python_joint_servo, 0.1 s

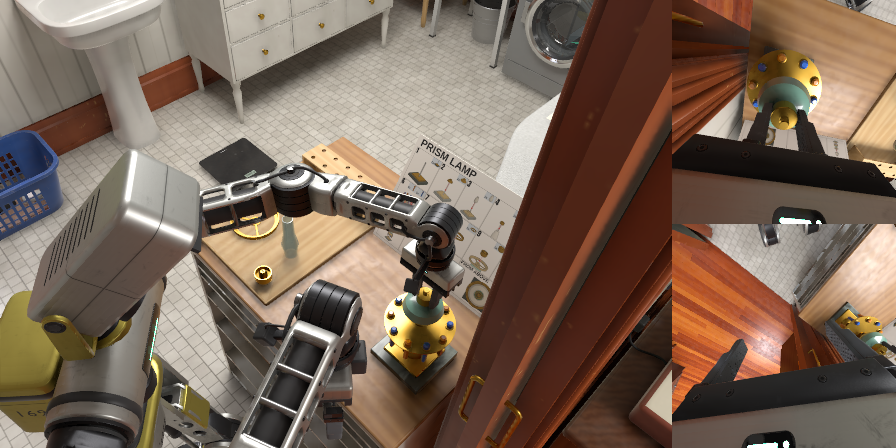R joints 134 30 -103 95 -52 97 -117, 388 -110 399, 0 0 -100, 0 100 0, 110. L joints 94 18 -82 52 -93 100 -105, 583 148 240, 0 0 -100, -65 76 0, 33. Torso joints 445. Base. Camera 378 -453 1151, 3 66 -75, 100 -5 0
right.servo_j([2.336, 0.530, -1.799, 1.666, -0.907, 1.691, -2.040])
right.gripper.move(0.110)
left.servo_j([1.638, 0.309, -1.430, 0.916, -1.618, 1.738, -1.824])
left.gripper.move(0.033)
torso.move(0.445)
base.move(0.000, 0.000, 0.000)

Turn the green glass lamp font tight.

left.servo_j([1.641, 0.311, -1.436, 0.919, -1.613, 1.735, -2.353])
left.gripper.move(0.022)
